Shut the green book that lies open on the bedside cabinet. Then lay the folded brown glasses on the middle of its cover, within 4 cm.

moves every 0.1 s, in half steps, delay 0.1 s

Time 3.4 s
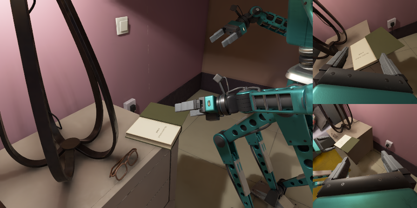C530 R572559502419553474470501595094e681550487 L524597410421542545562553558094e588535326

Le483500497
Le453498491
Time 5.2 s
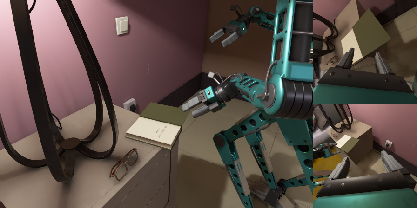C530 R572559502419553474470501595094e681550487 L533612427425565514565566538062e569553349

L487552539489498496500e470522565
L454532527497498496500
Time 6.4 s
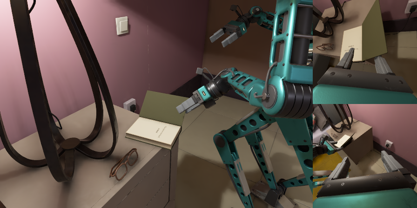C530 R572559502419553474470501595094e681550487 L524605422424564508544541580062e571551346

L492486469529474500500
L493490473529476500500
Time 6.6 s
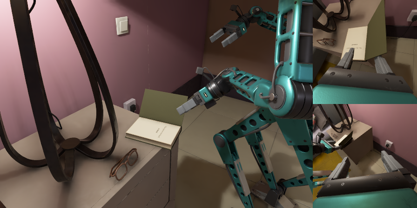C530 R572559502419553474470501595094e681550487 L523603419423563508535532588062e573550344

L489496478527476501500
L486500480527476501500
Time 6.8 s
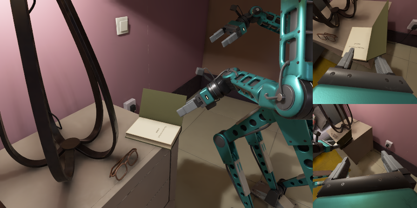C530 R572559502419553474470501595094e681550487 L522603416422562507527523594062e575549342

L479506478527476501500
L477514476529476500500
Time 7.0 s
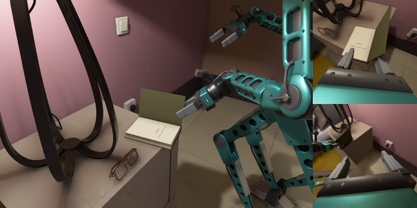C530 R572559502419553474470501595094e681550487 L520603414421562507518513598062e576548341

L477518474529476500500
L478520472529476500500
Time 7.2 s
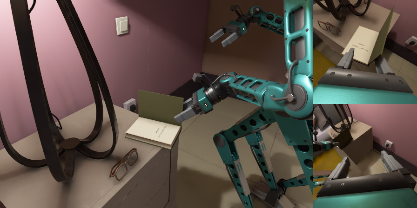C530 R572559502419553474470501595094e681550487 L517605411421561506509502600062e578548340

L478526472529476500500
L482528471527478501500
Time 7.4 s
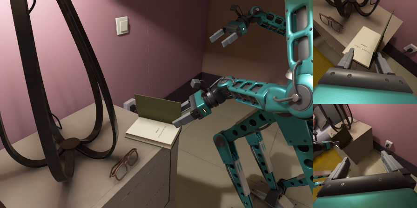C530 R572559502419553474470501595094e681550487 L515608408420560506500491600062e579547339

L494524469520482500500
L507516464514486499500
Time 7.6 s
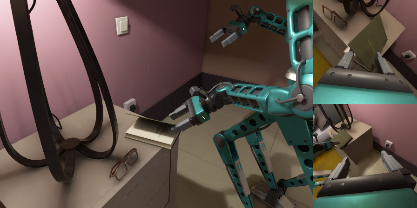C530 R572559502419553474470501595094e681550487 L514611404420559505493482598062e581547339

L515500462505484497500
L515486464497482495500
